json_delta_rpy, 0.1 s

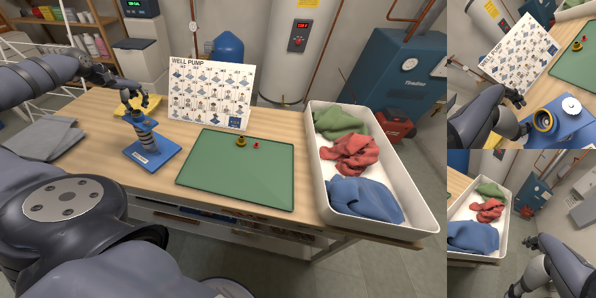R 516 -325 274, 0 0 -100, 100 0 0, 96, tips 15 -12 123, 21 106 124, 4 106 125, -13 107 122, -28 104 102. L 390 649 199, 0 0 -100, -100 -3 0, 33, tips 18 -23 124, 24 -71 125, 7 -71 125, -10 -40 66, -21 -39 59. Base. Head 36 47. Camera 115 46 585, 55 40 -73, 59 -81 0

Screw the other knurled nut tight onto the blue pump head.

{"left": {"position": {"x": -2.4, "y": -0.4, "z": -0.2}, "grip": 0.41}}
